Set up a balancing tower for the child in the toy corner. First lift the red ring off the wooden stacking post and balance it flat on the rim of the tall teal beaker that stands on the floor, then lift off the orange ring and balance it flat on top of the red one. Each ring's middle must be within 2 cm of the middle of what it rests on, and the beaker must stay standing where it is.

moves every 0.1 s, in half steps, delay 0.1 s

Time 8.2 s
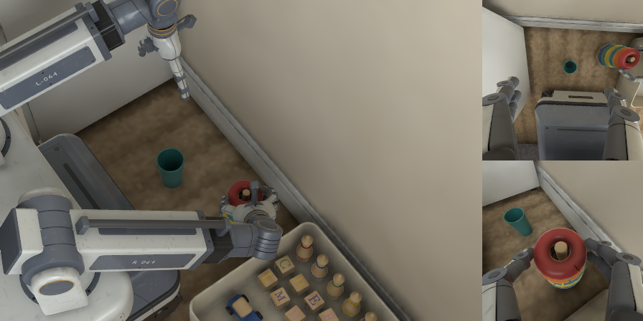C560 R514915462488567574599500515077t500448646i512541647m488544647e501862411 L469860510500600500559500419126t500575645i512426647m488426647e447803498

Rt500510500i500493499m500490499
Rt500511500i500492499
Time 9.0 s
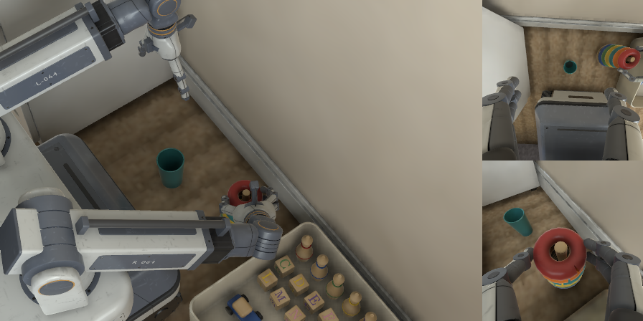C560 R514915462488567574599500515074t500450645i512539646m488542646e501862411 L469860510500600500559500419126t500575645i512426647m488426647e447803498

hold
hold
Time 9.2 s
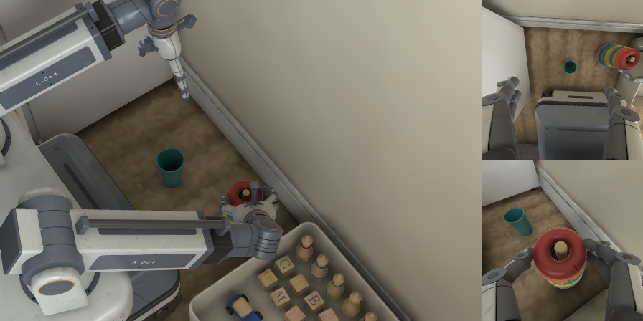C560 R514915462488567574599500515074t500450645i512539646m488542646e501862411 L469860510500600500559500419126t500575645i512426647m488426647e447803498

hold
R499484502
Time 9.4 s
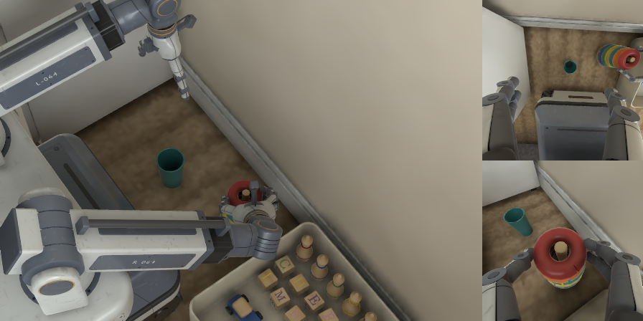C560 R514915462488567574599500515074t500450645i512539646m488542646e500862411 L469860510500600500559500419126t500575645i512426647m488426647e447803498

R499468502
R500450500
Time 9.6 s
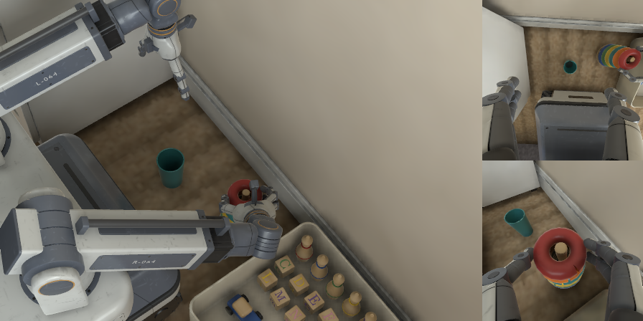C560 R514913462488567574599501515074t500450645i512539646m488542646e500861411 L469860510500600500559500419126t500575645i512426647m488426647e447803498

R497440503501498498500
R484446521500494500500
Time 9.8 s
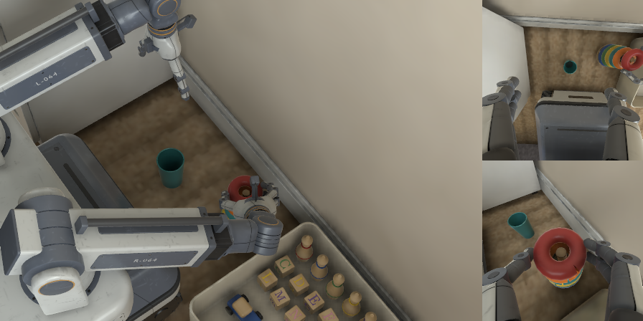C560 R514908462488567574599500515074t500450645i512539646m488542646e500857411 L469860510500600500559500419126t500575645i512426647m488426647e447803498

R467460542502490501500
R449484562502484501500
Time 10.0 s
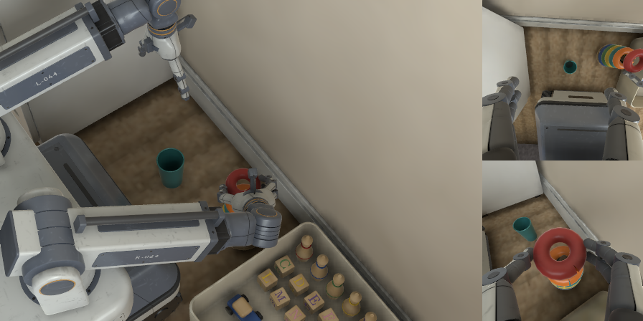C560 R512903465487567573598500518074t500450645i512539646m488542646e499853412 L469860510500600500559500419126t500575645i512426647m488426647e447803498

R435502574502482501500
R425516576500480500500
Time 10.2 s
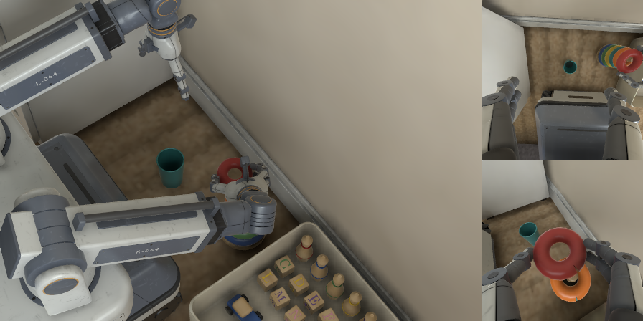C560 R506902471482566573597500524074t500450645i512539646m488542646e497851417 L469860510500600500559500419126t500575645i512426647m488426647e447803498

R421522571501482498500
R416524567501482498500
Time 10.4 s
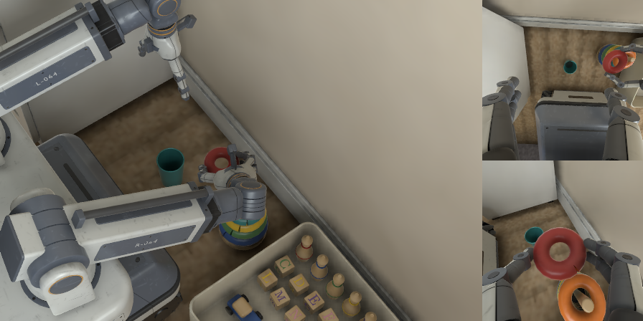C560 R496905481476567571595500532074t500450645i512539646m488542646e491853426 L469860510500600500559500419126t500575645i512426647m488426647e447803498

R414526562502482501500
R412528556502482501500
